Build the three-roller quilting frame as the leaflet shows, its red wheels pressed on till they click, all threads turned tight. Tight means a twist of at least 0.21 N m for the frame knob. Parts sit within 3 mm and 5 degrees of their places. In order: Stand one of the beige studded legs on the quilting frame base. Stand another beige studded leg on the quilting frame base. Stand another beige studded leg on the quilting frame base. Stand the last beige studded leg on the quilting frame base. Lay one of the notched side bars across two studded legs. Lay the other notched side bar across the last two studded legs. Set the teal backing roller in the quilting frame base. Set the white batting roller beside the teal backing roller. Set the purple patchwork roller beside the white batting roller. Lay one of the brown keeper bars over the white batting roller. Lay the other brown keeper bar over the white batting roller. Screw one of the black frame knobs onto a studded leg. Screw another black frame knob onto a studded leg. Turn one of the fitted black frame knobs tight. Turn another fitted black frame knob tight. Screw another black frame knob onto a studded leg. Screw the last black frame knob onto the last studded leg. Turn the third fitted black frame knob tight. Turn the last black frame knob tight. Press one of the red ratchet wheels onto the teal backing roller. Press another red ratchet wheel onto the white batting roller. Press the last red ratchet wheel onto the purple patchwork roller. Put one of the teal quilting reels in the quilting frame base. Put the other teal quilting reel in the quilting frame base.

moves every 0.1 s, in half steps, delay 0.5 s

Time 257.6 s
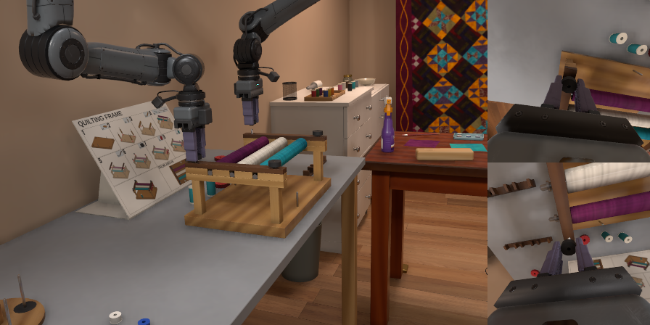C515 R502570611500600499458499409029e567466599 L465575535500600499543501590027e411505475

R500510500
R500512500
R502510501
R500506500
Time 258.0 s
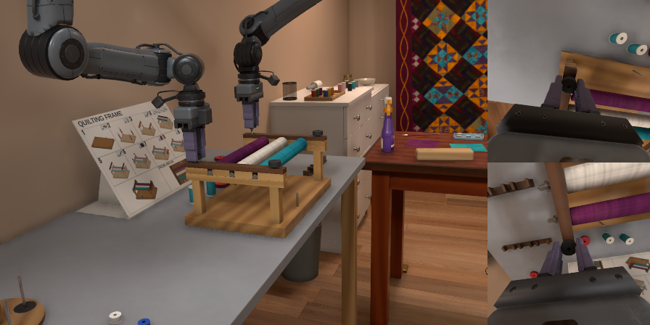C515 R502572611500600499458499409029e567467599 L465575534500600499543501590027e411505475

hold
hold
R500502500500544500500 L498504499502540501500
R500502500499586502500 L498504499500582500500
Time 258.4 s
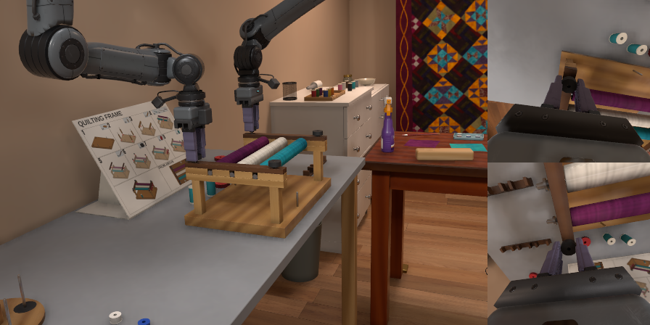C515 R502575611500600499458499409029e566468599 L465575535500600499543501590027e411505475

R500502500499598502500 L500504500498596499500
R500502500500600500500 L500504500500598500500e473490549
R498502499500602500500 L498504499500598500500
R500502500499602502500 L500504500500598500500
R500502500499600502500e505512485 L500504500498598499500
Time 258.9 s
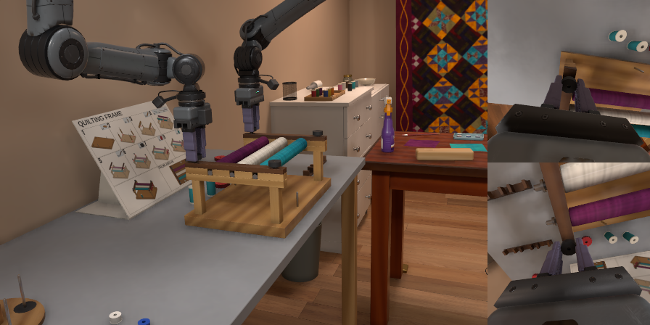C515 R502575611500600500438500421029e566469597 L465575534499600500561501579027e409504479

R500502500499594502500 L500504500498598499500
R500502500501558503500 L500502500501598498500
R500502500502520501500 L501502498501598498500e474476547
L501502498500598500500
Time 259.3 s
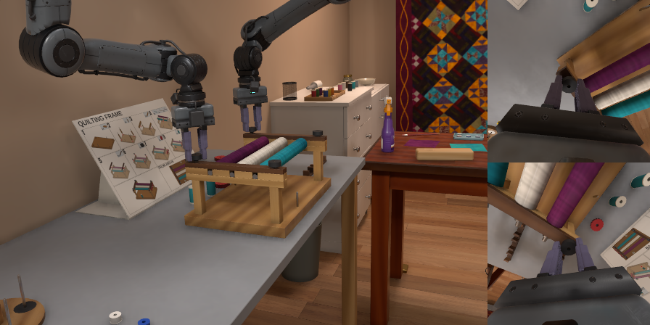C515 R502575611500600500403500476029e567472594 L465575534499600500597501526027e405503487

L500502500498598499500
L500502500498598499500
L503502499500598500500
L503502499500598500500e495474542
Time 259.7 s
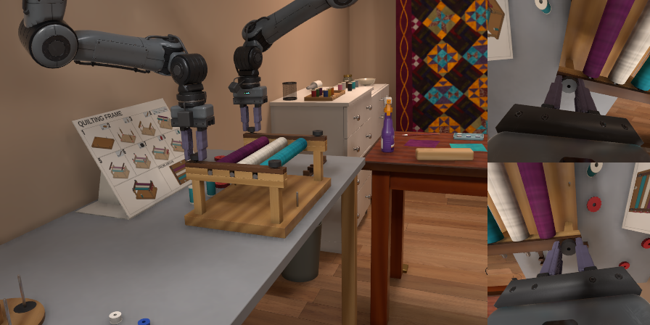C515 R502575611500600500407500537029e567474591 L465575535500600500589500454027e399498501

L501502498498596499500
L501502498498598499500
L501502498500592500500
L501502498500556500500
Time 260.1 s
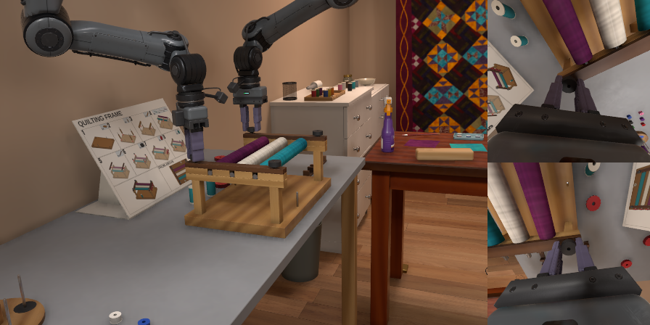C515 R502575611500600500408500539029e567475591 L465575535500600500534500406027e395492512

hold
hold
L500500500500500500500
hold
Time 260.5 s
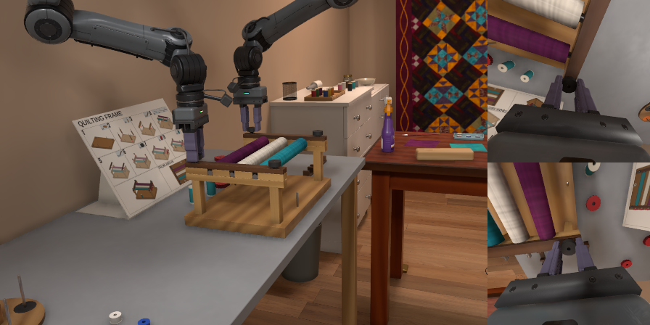C515 R502575611500600500408500539029e567475591 L465575535500600500461500408027e394485522

hold
hold
R500500500500500500511 L500500500500500500512
hold
hold
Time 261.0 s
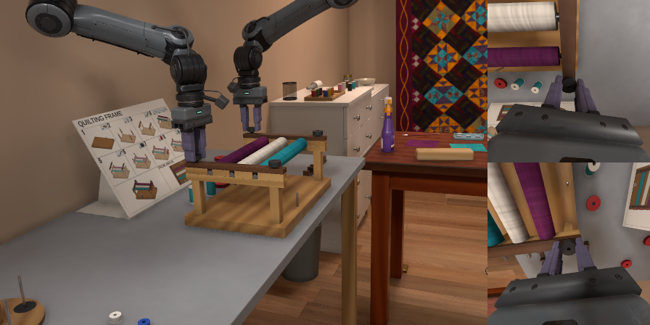C515 R502575611500600500408500539029e567475591 L465575535500600500439500420027e394483525

hold
R500500500500498500500 L500500500500496500500
R500502500500466500500 L503502499499466502500
R500502500500424500500 L503502499499426502500
R502500501500404500500 L501502498500404500500
R500498500500400500500 L498502499500400500500
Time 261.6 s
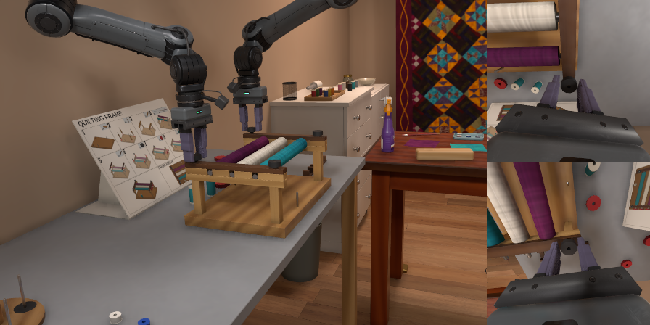C515 R502575611500600500408500539040e567475591 L465575534500600500439500420039e394483525

R500500500500400500500 L500500500500400500500e505534449
R500500500500400500500 L502500501502400501500
R500500500500400500500 L500502500502400501500
R500500500500400500500 L500500500502400501500
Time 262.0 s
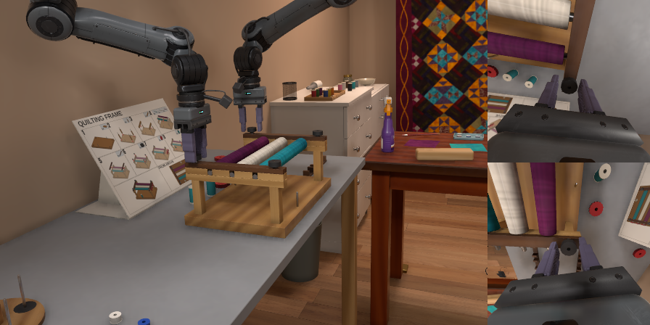C515 R502575611500600500401500511040e567474592 L465575534499600500464499407039e395486522

R500500500500400500500 L500500500499400502500e520528447
R500500500500400500500 L500500500499402502500
R500500500500400500500 L500500500502402501500
R500500500500400500500e494484517 L500500500502400501500
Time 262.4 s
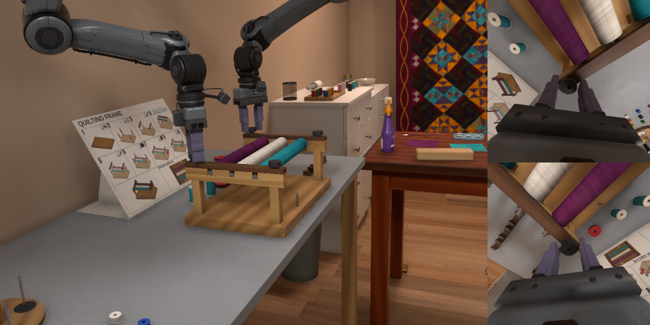C515 R502575611500600500421500439040e566470596 L465575534500600499540500408039e395493512

R500500500500400500500 L501500498502400501500e534524436
R502500501500402500500 L502500501502400501500e542524420
R501500498500400500500 L500500500499400502500
R498500499500400500500 L499500497499402502500
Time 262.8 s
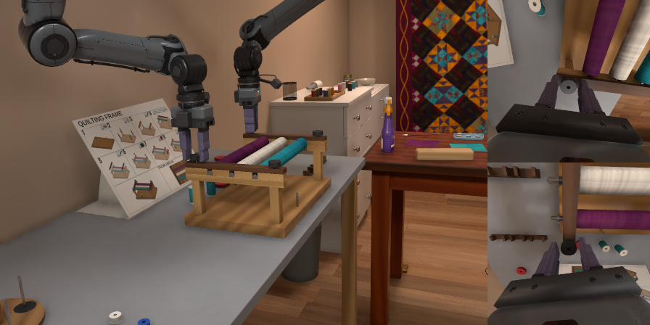C515 R502575611500600499486499401040e565467599 L465575534500600499593500462039e399498500

R499500502500400500500 L501500503502402501500
R499500502500400500500 L499500502502400501500
R500500500500400500500 L500500500502400501500
R501500498500400500500 L500500500502402501500
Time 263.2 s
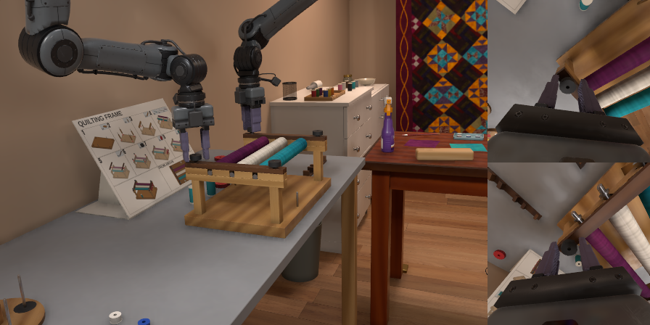C515 R502575611500600499559500419040e564464603 L465575535500600500593500538039e406504485

R500500500502400501500 L500500500501402503500
R500500500502400501500e491484513 L502498501502402501500
R502500501500400500500 L502500501502402501500
R497500501500400500500 L497500501502402501500
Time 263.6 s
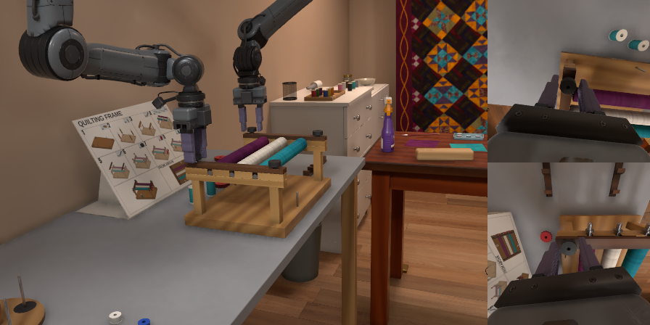C515 R502575611500600500599500483040e563462605 L465576534500600499540501592039e411505474

R500500500500400500500 L500500500502402501500
R500500500500404500500 L501500498500404500500
R501500503500434500500 L500500500500434500500
R500500500
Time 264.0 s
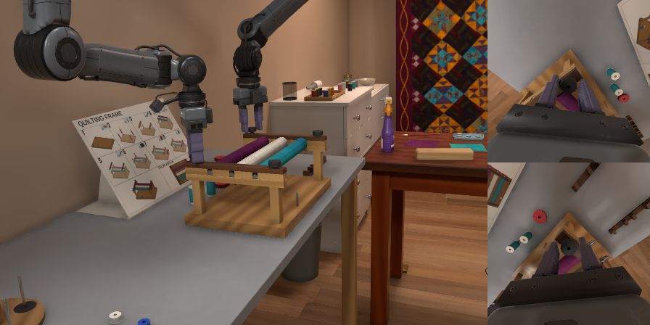C515 R502575610500600500582500557040e561459608 L465575534500600499464501593039e412505467

R500500500500496500500
L500500500502500501500
R500500500
hold
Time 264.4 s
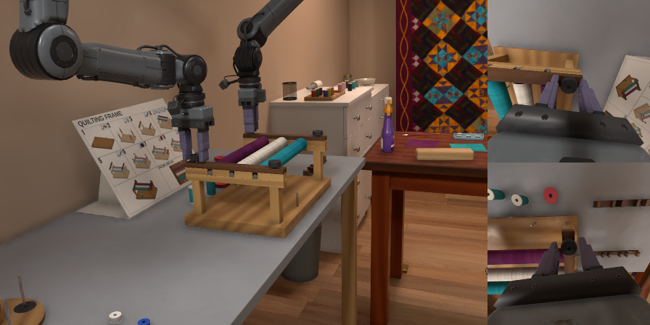C515 R502575611500600500520500598040e560457610 L465576534500600499410500543039e412504464

R500500500500500500461 L500500500500502500461
hold
hold
hold
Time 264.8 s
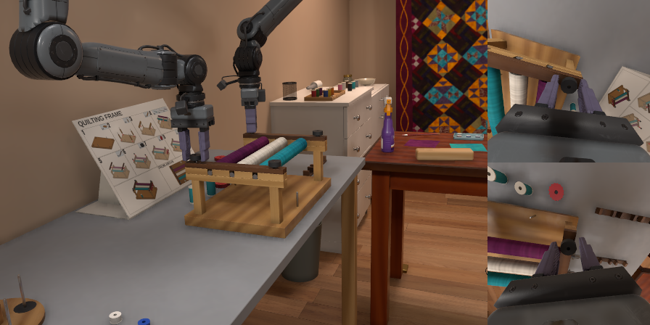C515 R502575611500600500509500600040e560457610 L465576534500600499406500533039e412504464

hold
hold
R500500500500504500500 L502500501500502500500
R500500500500536500500 L502500501500534500500
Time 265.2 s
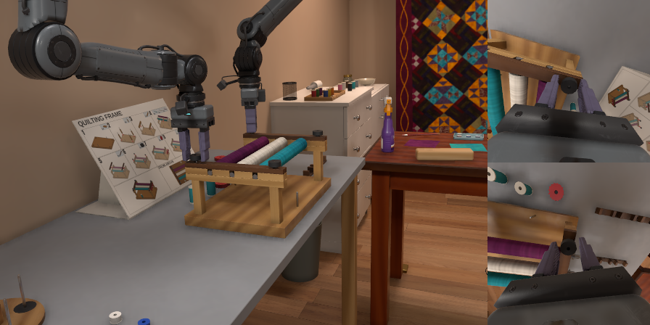C515 R502575611500600500509500600037e560457610 L465576534499600500406500533039e412504464

R500500500500574500500 L502500501498574499500
R500500500500594500500 L502500501498596499500
R500500500500600500500 L502500501500600500500
R500500500500600500500 L500500500499600497500
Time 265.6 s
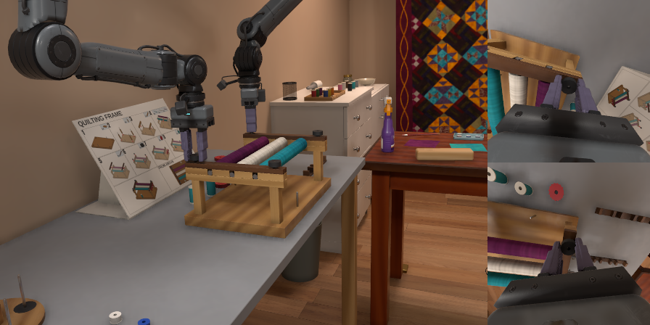C515 R502575611500600500509500600028e560457610 L465576534499600500406500533029e412504464

R500500500500600500500 L500500500499600497500
R500500500500600500500e505506494 L502500501498600499500
R500500500500600500500 L502500501498598499500
R500500500500600500500 L503500499498598499500
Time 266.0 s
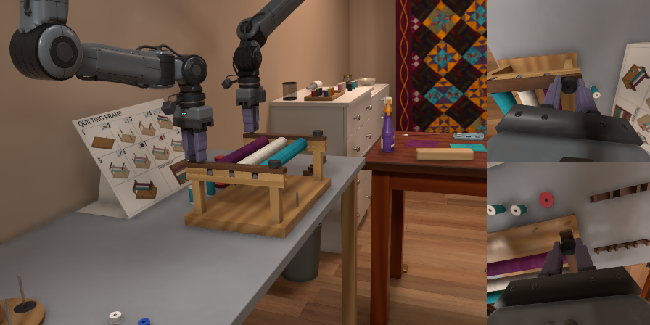C515 R502575611500600500554500584027e561458608 L465576534499600499432500573029e411505466

R500500500500602500500 L501500498498598499500
R500500500500600500500 L500500500498600499500
R500500500500600500500 L500500500498600499500
R500500500500600500500 L500500500498598499500e484494546
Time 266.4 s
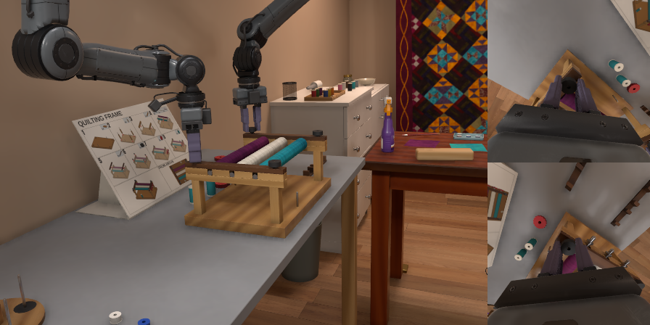C515 R502575611500600500597500523027e562461606 L465576534499600500503500600029e411505470

R500500500500600500500 L500500500498598499500
R500500500500600500500 L502500501498598499500
R500500500500600500500e507506490 L502500501498598499500
R500500500500600500500 L501500498500600500500
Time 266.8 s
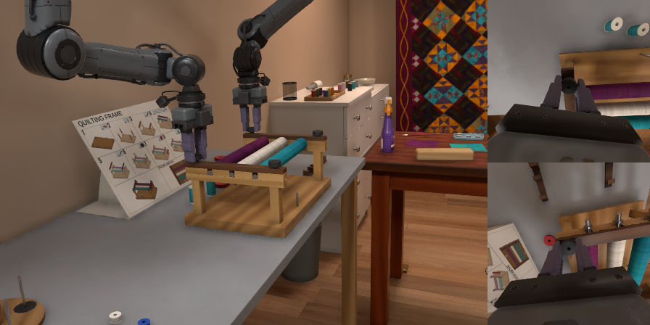C515 R502575611501600499586499448027e563464604 L465576534499600500572501570029e408504479

R500500500500600500500 L501500498500600500500e474478552
R500500500502602501500 L500500500498600499500
R500500500502602501500 L500500500498600499500
R500500500500600500500 L500500500498598499500
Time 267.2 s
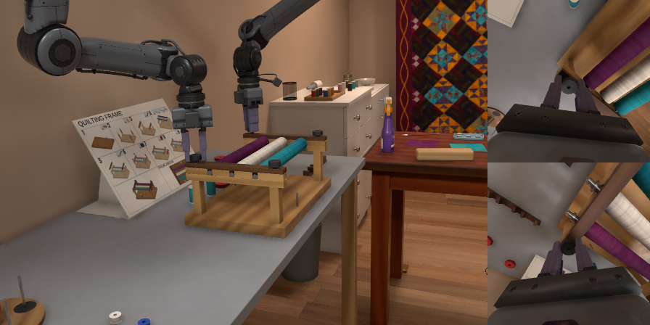C515 R502575611500600499525499403027e565466601 L465576534499600500600501500029e403502491

R500500500500600500500 L500500500498598499500e488474546
R502500501500600500500 L500500500498600499500
R502500501500600500500 L500500500498600499500
R500500500500600500500e504512487 L500500500498600499500
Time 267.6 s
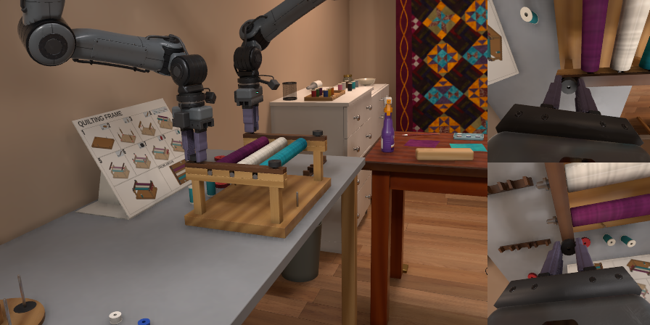C515 R502575611500600499450499413027e566469598 L465576534499600500572500430029e398497504

R500500500500596500500 L501500498500596500500e501464552
R500500500500566500500 L500500500500566500500
L500500500
R500500500500504500500 L500500500498504499500
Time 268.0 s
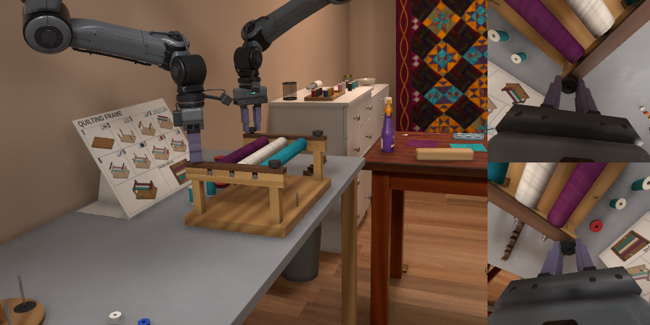C515 R502575611499600499404499473027e567472594 L465576534500600500503500400029e395490515

hold
hold
R500500500500500500512 L500500500499500502510
hold
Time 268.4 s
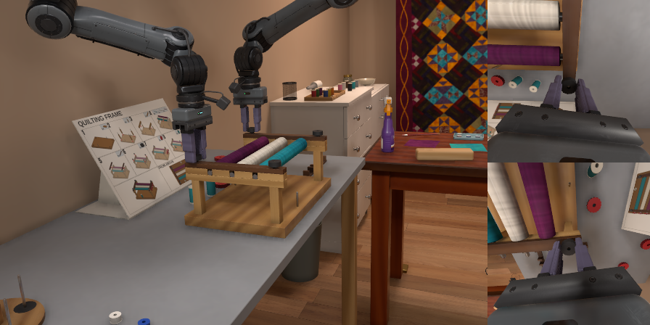C515 R502575611499600500407499538027e567475591 L465576534500600500441500419029e394483525

hold
hold
R500500500500498500500 L502500501500496500500
R500500500500466500500 L502500501500464500500
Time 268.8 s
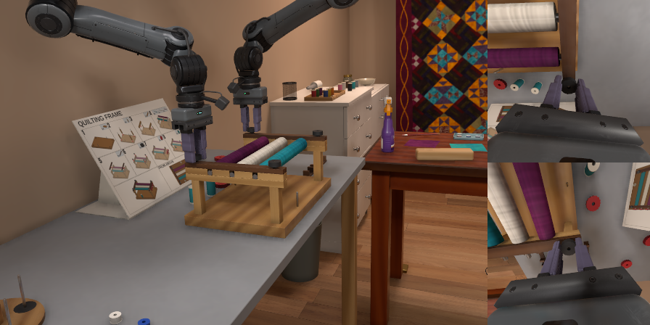C515 R502575611499600499408499539027e567475591 L465576534500600500439500421029e394483525

R500500500500424500500 L500500500500424500500
R500500500502404501500 L499500497500406500500
R500500500502400501500 L500502500502402501500e503534450
R502500501500400500500 L500502500502400501500
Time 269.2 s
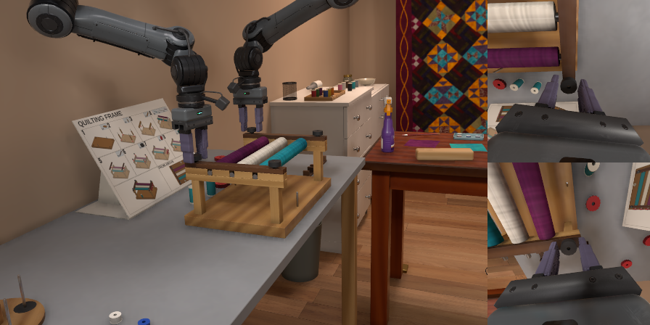C515 R502575611499600499408499539039e567475591 L465576534499600499439499420039e395483525

R500500500500400500500 L500500500500400500500
R500500500501400498500 L498500499500400500500
R500500500501400498500 L500500500501400503500
R500500500500400500500 L500500500501400503500e522530446
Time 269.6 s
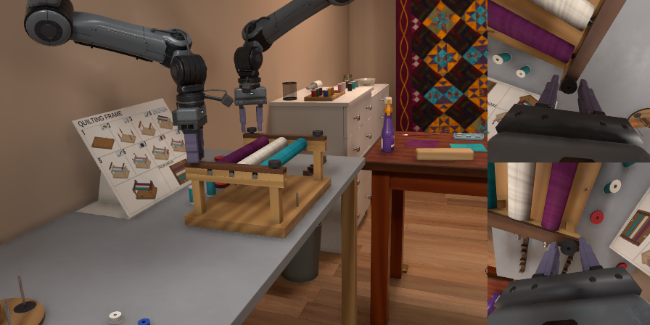C515 R502575611499600500401499483039e567473593 L465576534500600499492499400039e394487519

R502500501500400500500 L502500501502400501500
R500500500500400500500 L501500498502400501500
R500500500500400500500e491484518 L500500500502402501500
R500500500500400500500 L500500500500402500500e533520438
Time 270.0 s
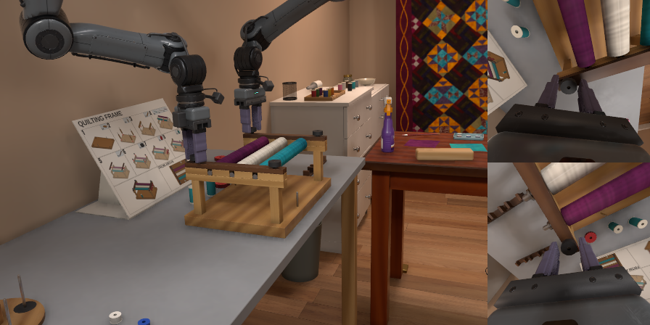C515 R502575611500600500442500419039e566470597 L465576534500600499564500424039e396494508

R500500500500400500500 L500500500500400500500e542522420
R501500498500400500500 L500500500501400503500
R501500498500400500500 L501500498501402503500
R499500502500400500500 L501498503502402501500
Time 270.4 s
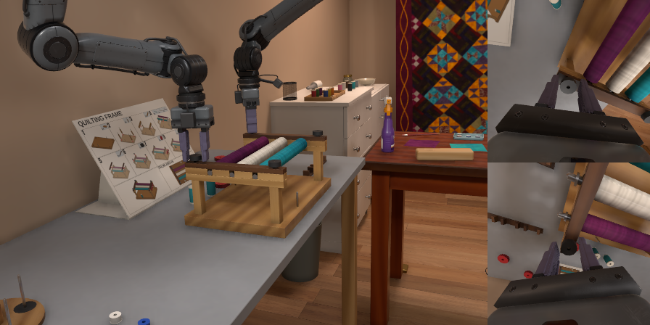C515 R502575611500600499515499401039e565467600 L465576534500600500600500490039e401500496

R497500501500400500500 L499500502502400501500
R500500500500400500500 L500500500502400501500
R500500500500400500500 L502500501502402501500
R500500500502400501500 L500500500502402501500
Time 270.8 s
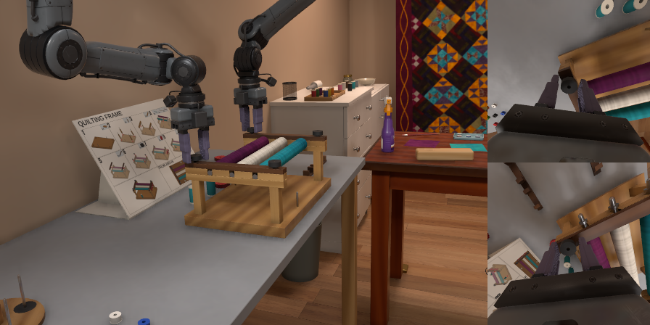C515 R502575610500600499580499440039e564464603 L465576534499600499578501563039e409505481

R500500500502400501500 L500500500502402501500
R500500500500400500500e491484513 L501500498502402501500
R499498502500400500500 L502498501502400501500
R500498500500402500500 L499500502500400500500
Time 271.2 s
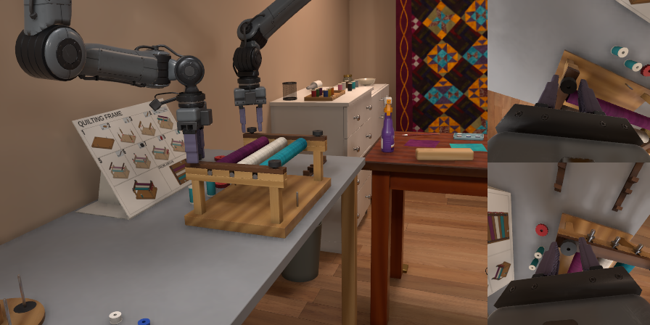C515 R502575611501600500599500513039e562462606 L465576534499600499512501599039e411505471

R501500498500404500500 L500500500500404500500
R500500500500434500500 L500500500502436501500
R499500502500474500500
L500500500500498500500
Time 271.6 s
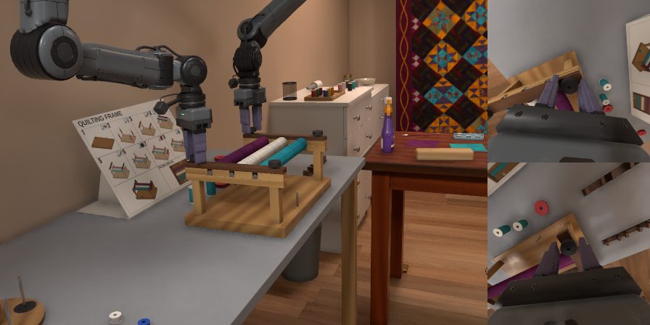C515 R502575611500600500562500578039e561459608 L465576534499600499439500579039e411505466

hold
R500500500500502500461 L500500500500500500461
hold
hold
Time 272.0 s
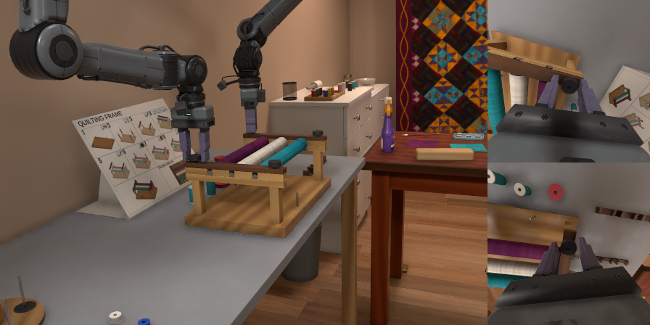C515 R502575611500600500509500600039e559457610 L465576534500600499406500533039e412504463

hold
hold
hold
R500500500500502500500 L500500500500504500500
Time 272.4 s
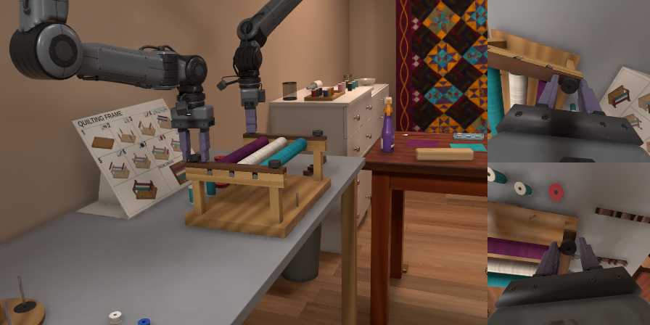C515 R502575611500600500509500600039e559457610 L465576534500600499406500533039e412504463

R500500500500534500500 L500500500500536500500
R500500500500576500500 L500500500500574500500
R502500501500596500500 L500500500500594500500
R502500501500600500500 L502500501500600500500
R500500500500600500500 L502500501498600499500
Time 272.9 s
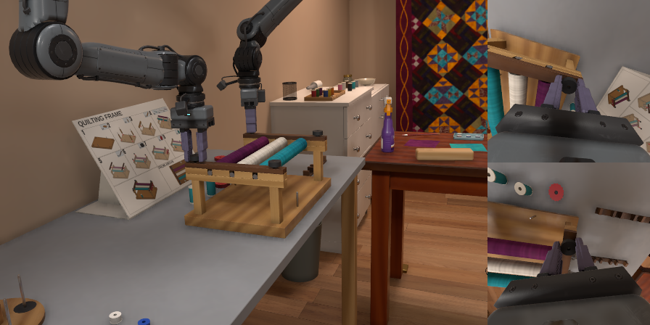C515 R502575611500600500509500600029e559457610 L465576534500600499406500533028e412504463

R500500500500600500500e505508494 L502500501498600499500
R500500500499600502500 L500500500500600500500
R500500500499600502500 L500500500498598499500
R500500500500600500500 L500500500498598499500
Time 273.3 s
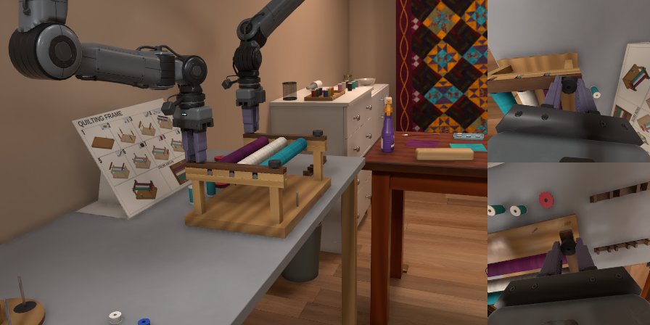C515 R502575611500600500554500584029e560459608 L465576534499600500431500573028e411504465

R500500500500600500500 L500500500498600499500
R500500500499600502500 L502500501498600499500
R500500500500600500500 L502500501498598499500
R500500500500600500500 L502500501500598500500
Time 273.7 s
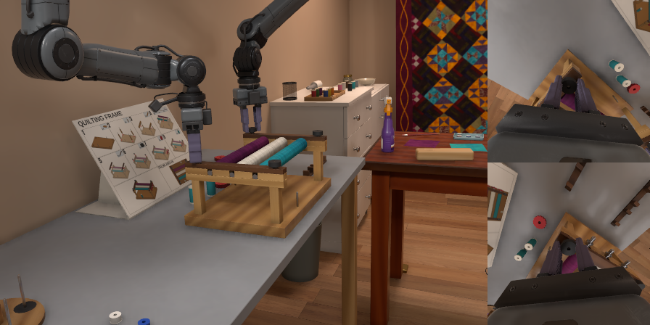C515 R502575611500600500597500523029e562461607 L465576534499600500502500600028e410505470

R500500500502600501500e507506490 L500500500501600498500
R500500500502600501500 L502500501498600499500
R500500500500602500500 L502500501498598499500
R500500500499600502500 L502500501498598499500
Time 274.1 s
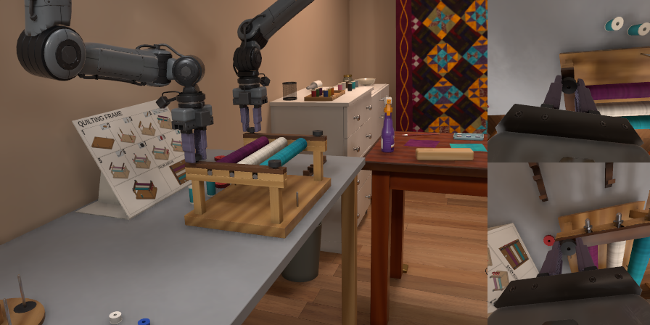C515 R502575611500600499586499448029e563464604 L465576534499600500572501570028e409505477

R500500500502600501500 L500500500499600497500
R500502500500600500500 L500500500499600497500e476476548
R500502500500600500500 L500500500498598499500
R500502500500600500500 L503500499498598499500
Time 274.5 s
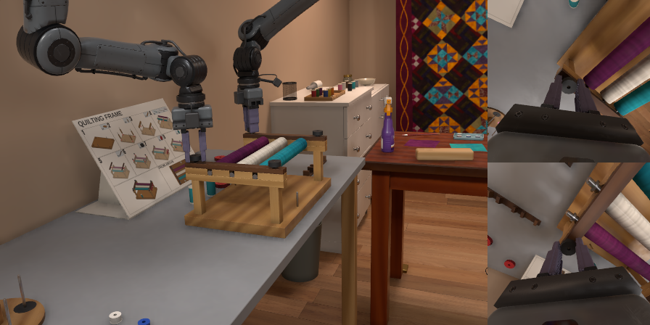C515 R502575611501600499525499403029e564466601 L465576534499600500600501500028e403502491

R500502500500600500500e506510487 L503500499498600499500
R500502500500600500500 L501500498498600499500
R502502501500600500500 L501500498498598499500
R500502500500600500500 L501500498498600499500
